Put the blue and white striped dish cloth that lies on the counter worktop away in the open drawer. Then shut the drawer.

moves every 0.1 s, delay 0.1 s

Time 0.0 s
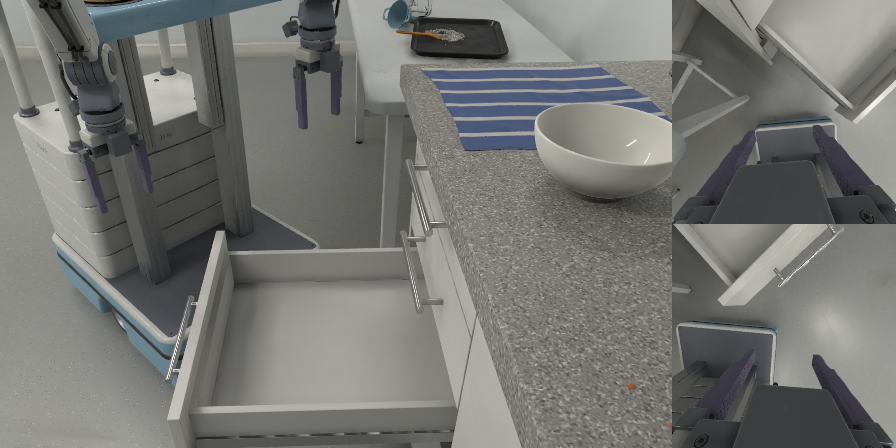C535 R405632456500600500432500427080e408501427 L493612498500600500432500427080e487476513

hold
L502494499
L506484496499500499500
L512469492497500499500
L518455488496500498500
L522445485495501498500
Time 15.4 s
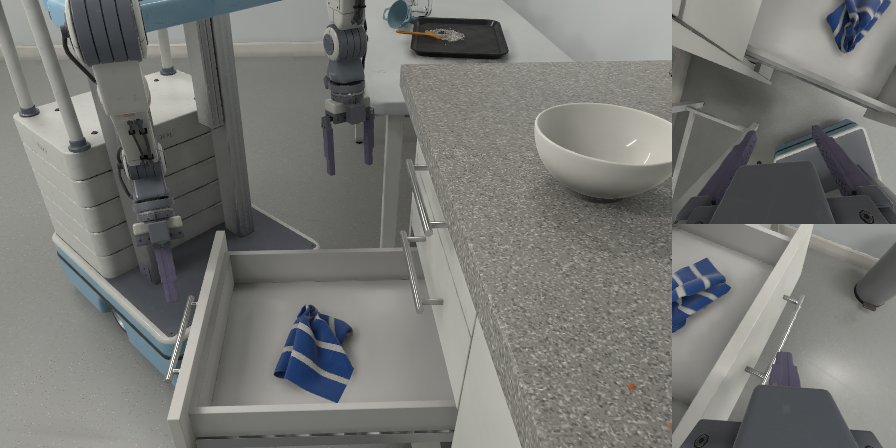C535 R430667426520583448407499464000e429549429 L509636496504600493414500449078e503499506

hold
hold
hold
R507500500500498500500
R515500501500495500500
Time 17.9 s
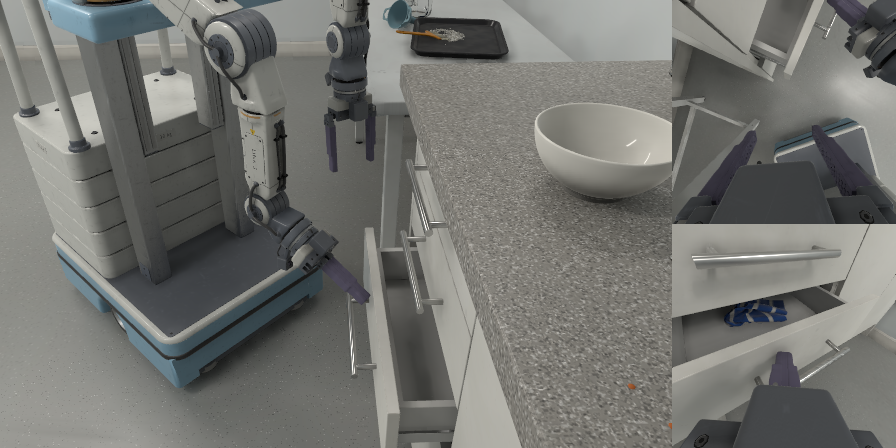C535 R520668429574548453446500416000e464565465 L509636496504600494414500448078e503499506

R551499503497494495500
R541499502498495497500
R529499501499497498500
R522499501
R517499501500498499500
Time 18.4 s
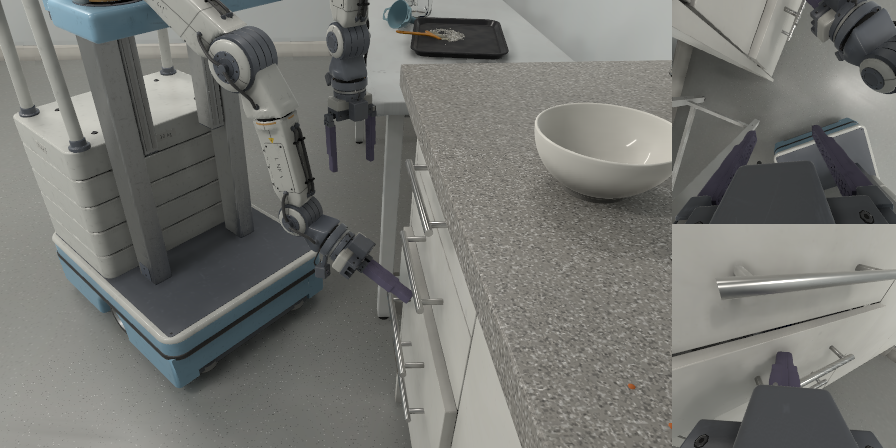C535 R537668430579542457452500412000e463572471 L509636496504600494414500448078e503499506

R513500500
R509499500500499500500
R505500500
hold
hold
R504500499
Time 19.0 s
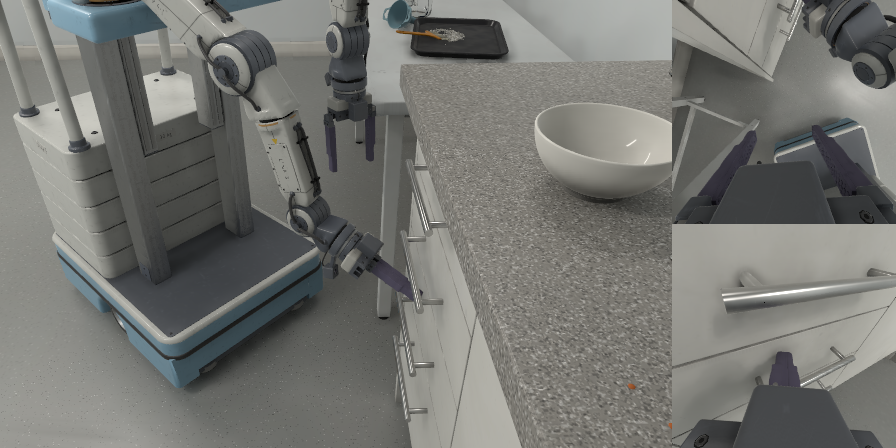C535 R539668430580542457453500412000e462574471 L509636496504600494414500448078e503499506

hold
R500500499500500500510
R492500499500501500507 L500500500
R480500502500501501515
R462498502500503501500
R450496503501504502540
R444493507502504503500 L500500500
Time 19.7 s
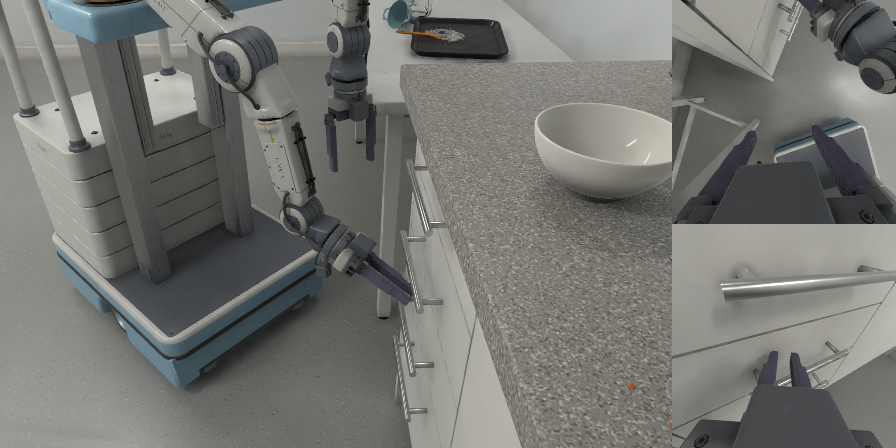C535 R531668431579543456451500413033e464569468 L509636497504600494414500448078e503499506

R444491509503505504525
R444491510503505504500
R451492510502504504512
R460494508502503503500
R474495505501502502500
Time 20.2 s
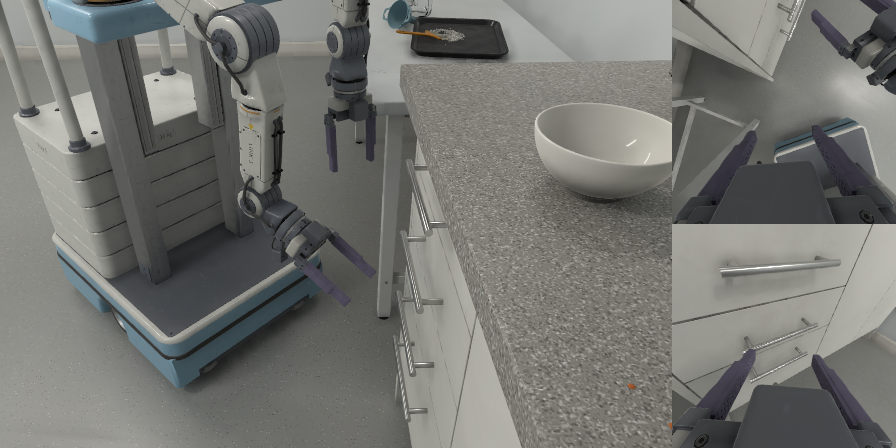C535 R510665434574548453446500416080e465560463 L509636496504600494414500448078e503499506

hold
R494499501
hold
hold
hold
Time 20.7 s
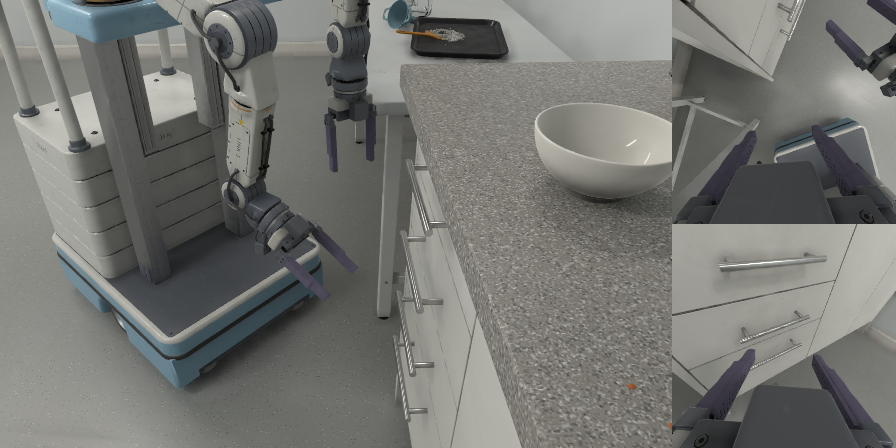C535 R503663435572550452444500417080e465559461 L509636497504600494414500448078e503499506

hold
hold
hold
hold
hold
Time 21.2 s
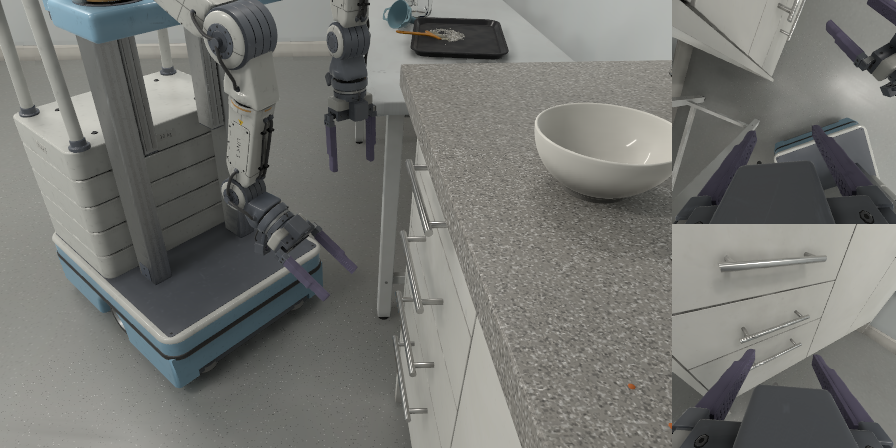C535 R503663435572550452444500417080e465559461 L509636497504600494414500448078e503499506

hold
hold
hold
hold
hold
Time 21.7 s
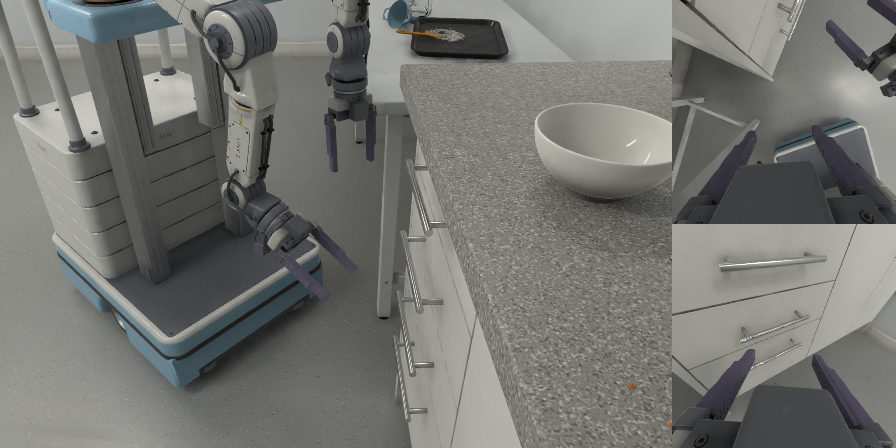C535 R503663435572550452444500417080e465559461 L509636497504600494414500448078e503499506

done
